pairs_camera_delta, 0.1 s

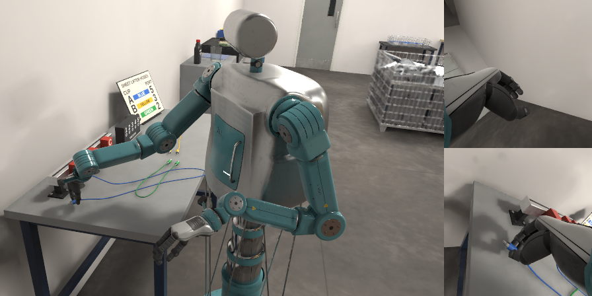R -542 191 1316, -7 91 41, -61 -36 70, 7, tips 15 34 124, 22 58 126, 4 55 125. L -148 279 907, -58 81 12, 51 23 83, 30, tips 15 -24 124, 21 -69 126, 4 -69 125. Base. Camera 1615, 6 -91 -42

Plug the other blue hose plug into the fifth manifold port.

R: position x=+30 y=-35 z=+27 rotation rx=-2.3 ry=+2.7 rz=-0.2 grip=-7 thumb thumb_x=+2 thumb_y=+20 thumb_z=-7 index index_x=-1 index_y=-13 index_z=-5 middle middle_x=+0 middle_y=-6 middle_z=-3 | L: position x=+0 y=+0 z=+0 grip=+1 thumb thumb_x=+0 thumb_y=+0 thumb_z=+0 index index_x=+0 index_y=+0 index_z=+0 middle middle_x=+0 middle_y=+0 middle_z=+0 | base forward=+0 left=+0 turn_left=+0.0
